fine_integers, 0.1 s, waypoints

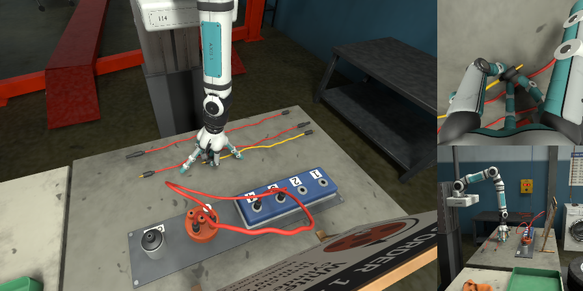R 475 -5 21, 0 -10 -99, -100 0 0, 32, tips 0 -24 146, 113 -37 129, 14 19 147, -14 19 147, -111 -36 131. Base. Camera 930 -163 637, -61 26 -75, 36 93 2
47528,-450,2057,21657,-21667,1097,3171,0,-2367,14635,11267,-3687,12928,1410,1925,14678,-1412,1944,14673,-11093,-3604,13100,0,0,0

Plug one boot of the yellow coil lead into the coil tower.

47572,-419,1546,21656,-21682,1117,3106,0,-2333,14657,11285,-3675,12994,1438,1948,14692,-1439,1967,14687,-11309,-3665,12883,32,-9,-7
